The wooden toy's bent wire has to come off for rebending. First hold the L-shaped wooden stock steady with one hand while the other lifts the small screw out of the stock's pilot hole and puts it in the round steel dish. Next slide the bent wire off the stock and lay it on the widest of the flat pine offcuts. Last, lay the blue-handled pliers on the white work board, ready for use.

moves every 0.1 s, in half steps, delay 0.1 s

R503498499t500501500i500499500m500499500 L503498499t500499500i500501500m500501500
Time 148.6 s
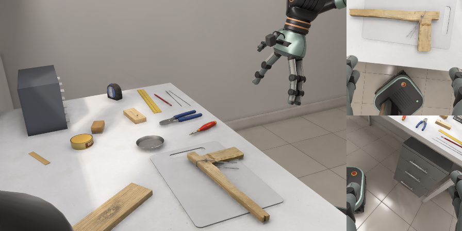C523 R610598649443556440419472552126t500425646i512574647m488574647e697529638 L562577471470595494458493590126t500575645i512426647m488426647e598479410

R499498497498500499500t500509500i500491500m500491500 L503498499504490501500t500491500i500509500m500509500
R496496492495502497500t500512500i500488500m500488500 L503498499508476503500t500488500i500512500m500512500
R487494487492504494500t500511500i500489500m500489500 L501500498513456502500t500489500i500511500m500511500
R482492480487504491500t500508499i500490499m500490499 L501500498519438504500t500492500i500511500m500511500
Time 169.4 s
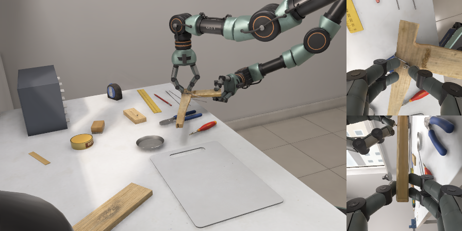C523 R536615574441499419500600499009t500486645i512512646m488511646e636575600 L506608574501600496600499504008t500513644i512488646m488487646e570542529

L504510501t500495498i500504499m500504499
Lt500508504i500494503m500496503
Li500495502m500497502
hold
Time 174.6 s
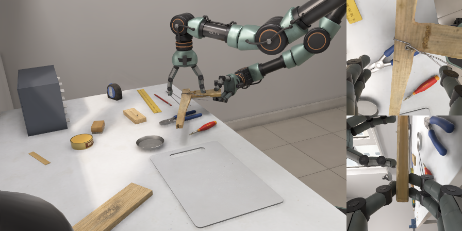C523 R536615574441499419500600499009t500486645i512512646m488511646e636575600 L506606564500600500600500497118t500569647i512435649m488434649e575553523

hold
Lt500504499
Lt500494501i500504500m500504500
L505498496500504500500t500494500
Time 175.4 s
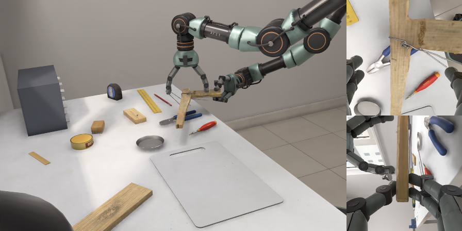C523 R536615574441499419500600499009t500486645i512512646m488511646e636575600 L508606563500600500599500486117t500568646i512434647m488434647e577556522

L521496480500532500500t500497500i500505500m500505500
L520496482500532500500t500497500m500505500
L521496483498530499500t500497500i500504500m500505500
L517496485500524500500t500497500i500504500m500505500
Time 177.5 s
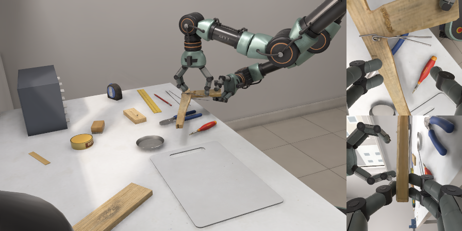C523 R536615574441499419500600499009t500486645i512512646m488511646e636575600 L514605557500600500590500456064t500545645i512463638m488465635e582562520

Lt500495494i500505494m500505497
Lt500494493i500505497m500505499
Lt500495493i500505499m500505500
Lt500496493m500505500
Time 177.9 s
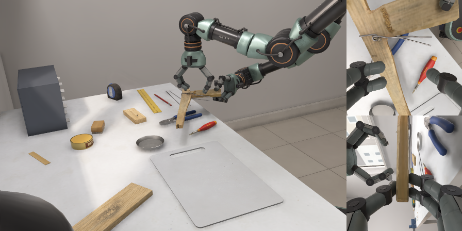C523 R536615574441499419500600499009t500486645i512512646m488511646e636575600 L514605557500600500590500456051t500538637i512469631m488471631e582562520

Lt500496494i500505500m500505500
Lt500497496i500505500m500505500
Lt500496499i500505500m500505500
Lt500496500i500505500m500505500
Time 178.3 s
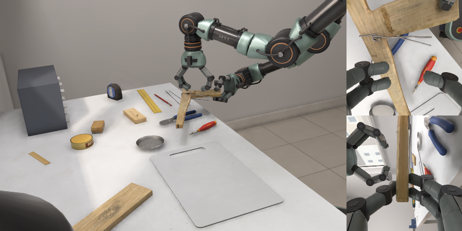C523 R536615574441499419500600499009t500486645i512512646m488511646e636575600 L514605557500600500590500456040t500533630i512475631m488477631e582562520

Lt500497500i500505500m500505500
Lt500494500i500505500m500505500
Lt500494500i500505500m500505500
Lt500494500i500505500m500505500
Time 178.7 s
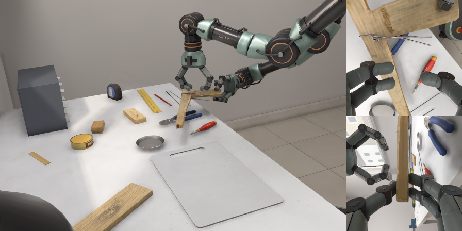C523 R536615574441499419500600499009t500486645i512512646m488511646e636575600 L514605557500600500590500456029t500527630i512480631m488482631e582562520

Lt500495500i500505500m500505500
Lt500495500i500505500m500505500
Lt500495500i500506500m500505500
Lt500495500i500506500m500505500
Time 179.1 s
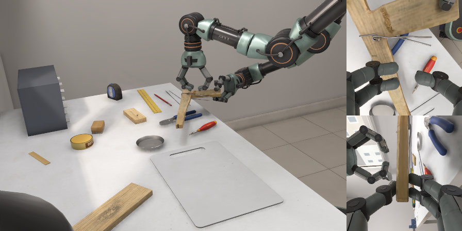C523 R536615574441499419500600499009t500486645i512512646m488511646e636575600 L514605557500600500590500456017t500521630i512486631m488488631e582562520

Lt500495500i500506500m500505500
Lt500495500i500506500m500505500
Lt500495499i500506499m500504499
Lt500494499
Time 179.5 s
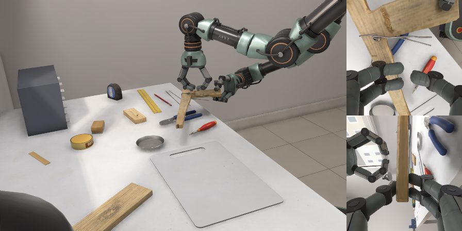C523 R536615574441499419500600499009t500486645i512512646m488511646e636575600 L514605557500600500590500456005t500515630i512493631m488494631e582562520

Lt500495500m500502500
Lt500495500
Lt500495500
Lt500499499
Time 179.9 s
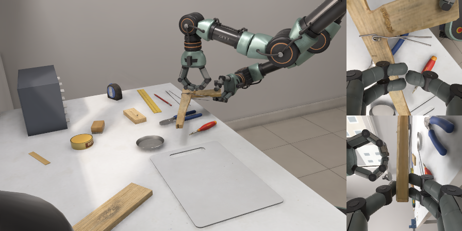C523 R536615574441499419500600499009t500486645i512512646m488511646e636575600 L514605557500600500590500456000t500509630i512496630m488496631e582562520

Lt500496497i500503498m500504498
Lt500492494i500507496m500508495
Lt500487490i500511493m500511492
hold
Lt500495496i500502497m500502497
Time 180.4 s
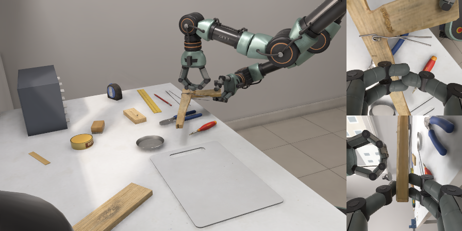C523 R536615574441499419500600499009t500486645i512512646m488511646e636575600 L514605557500600500590500456000t500504626i512500628m488500628e582562520

Lt500507501i500491501m500491501
Lt500513504i500485503m500485503
Lt500513504
Lt500508502i500491502m500491502
hold
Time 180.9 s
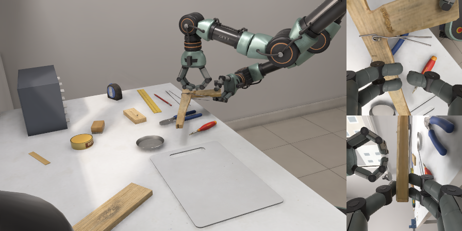C523 R536615574441499419500600499009t500486645i512512646m488511646e636575600 L514605557500600500590500456012t500516630i512487630m488487631e582562520

Li500499500m500499500
hold
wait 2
L501498503500494500500
L499500504500488500500
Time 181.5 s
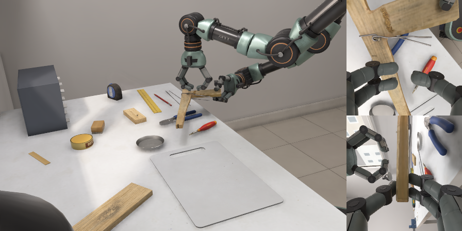C523 R536615574441499419500600499009t500486645i512512646m488511646e636575600 L514605558500600500591500458016t500517629i512484631m488484631e582562520

L499500509500478500500
L498502511500470500500
L497504512500464500500
L497504512499462502500
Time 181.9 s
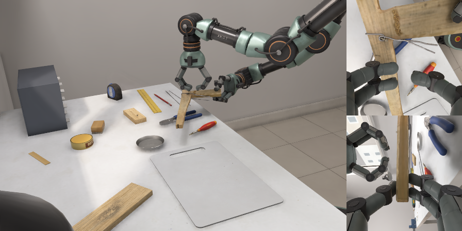C523 R536615574441499419500600499009t500486645i512512646m488511646e636575600 L513606560501600500597499476016t500517629i512484631m488484631e581561521

L497502512499462502500
L495502514502462501500
L495504514502462501500
L497504512500462500500
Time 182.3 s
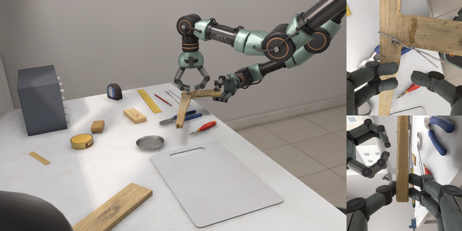C523 R536615574441499419500600499009t500486645i512512646m488511646e636575600 L511607563500600500600500504016t500517629i512484631m488484631e580558523

L497502512500462500500
L497502512500462500500
Rt500525486i500482492 L495504514500462500500
L495504514502462501500
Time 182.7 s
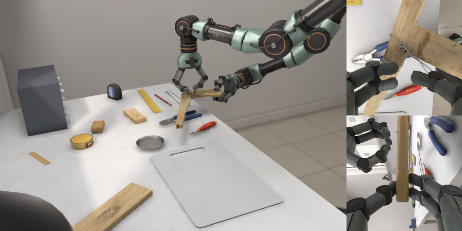C523 R536615574441499419500600499009t500486645i512512646m488511646e636575600 L510609566501600500595500531016t500517629i512484631m488484631e578555524

L498504513502462501500
L498502513500462500500
L497502512500464500500
L497504512500466500500
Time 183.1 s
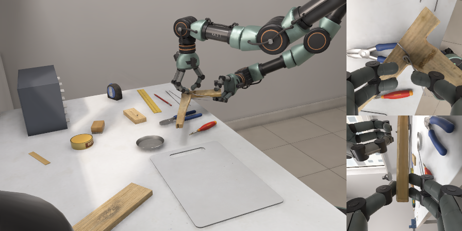C523 R536615574441499419500600499009t500486645i512512646m488511646e636575600 L509610569501600500583500556016t500517629i512484631m488484631e576553526

L499508509499476502500
L501510503499486502500
L502508501502494501500
L501506498
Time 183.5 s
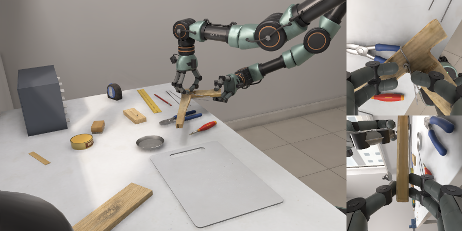C523 R536615574441499419500600499009t500486645i512512646m488511646e636575600 L508612570500600500575500566016t500517629i512484631m488484631e575551526

hold
hold
L503498499
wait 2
L502496497
L501496496
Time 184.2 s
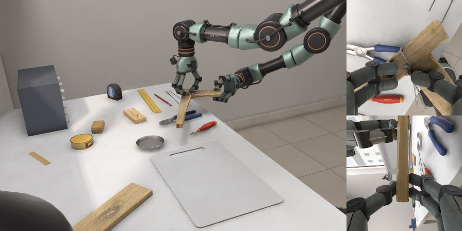C523 R536615574441499419500600499009t500486645i512512646m488511646e636575600 L508613570500600500575500566016t500517629i512484631m488484631e575551526

L499496494
L497498493
L497498493
L497498493
